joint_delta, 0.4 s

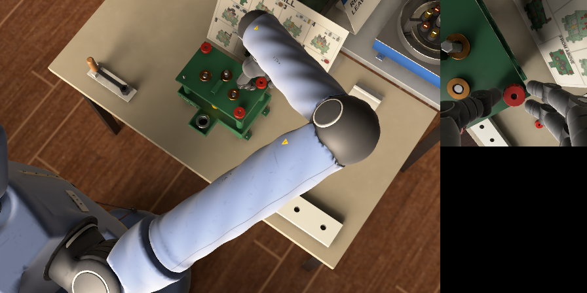R joints 122 26 -137 110 -51 16 -159, 731 -168 982, -1 1 -100, 83 -55 -1, 33, tips 0 -28 176, 15 27 178, -15 27 178. Torso joints 732. Base. Camera 196 -504 2509, 19 20 -96, 59 -81 -5

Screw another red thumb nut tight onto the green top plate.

R490508515499485494499490t500504501i500495500m500494500 T501 B500500500
